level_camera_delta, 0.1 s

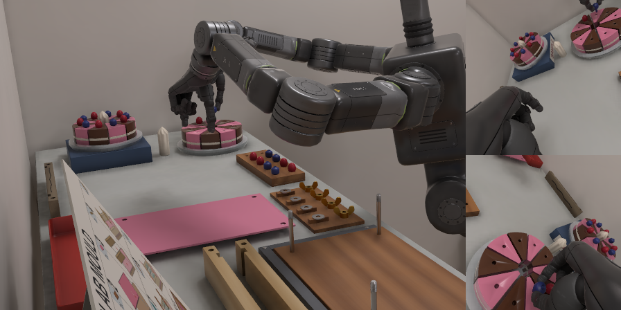R -82 372 1796, 0 100 -1, -68 0 -74, 5, tips 15 32 124, 16 59 126, 7 45 63, -10 43 56, -22 42 51. L -103 324 1395, 0 100 0, 67 0 -74, 53, tips 15 -1 124, 15 -93 125, 6 -44 74, -10 -40 66, -21 -39 59. Base. Camera 1337, -2 28 96, 100 7 0

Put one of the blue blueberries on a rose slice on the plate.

R493500520501500500495t501512497i502488496m500500500r500500500l501499500 L500500500500500500501t500501500i500500500m500500500r500500499l500500500 B500500500
